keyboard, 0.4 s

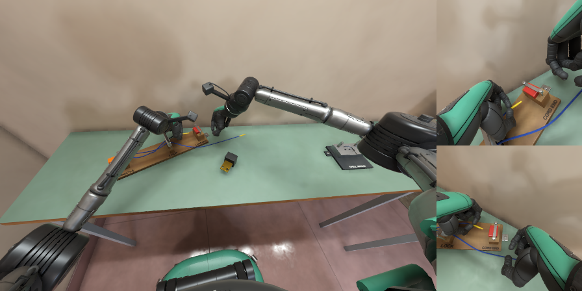R -7 398 406, -29 91 -31, -19 26 95, 5, tips 18 33 106, 18 61 108, 6 43 74, -10 40 66, -21 40 59. L -137 423 422, 13 98 13, 12 11 -99, 0, tips 18 -37 107, 19 -52 108, 6 -44 64, -10 -42 57, -22 -41 52. Base. Head -11 40. Camera 460, 2 76 65, 100 -3 0

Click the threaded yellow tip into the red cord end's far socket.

L> d5 r7 s3 i11 q14 j3
